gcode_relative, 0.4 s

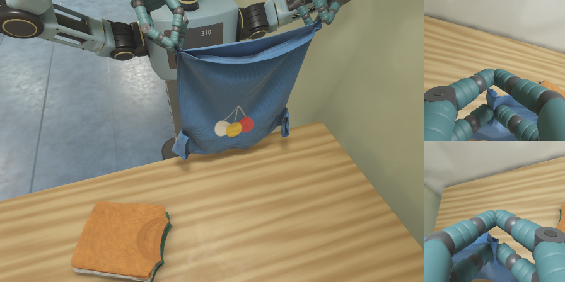R 416 -114 1320, 77 22 -60, 0 -94 -34, 0, tips 19 -3 131, 19 6 133, -19 7 132, -19 -7 132. L 419 205 1321, 77 -22 -60, 0 -94 34, 0, tips 19 4 131, 19 -5 133, -19 -8 129, -19 7 128. Base. Camera 839 -173 1567, -57 19 -80, 30 95 1

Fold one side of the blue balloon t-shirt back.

T1 G91 G1 X-1.4 Y0.3 Z0.9
T2 G91 G1 X-1.1 Y0.6 Z1.2
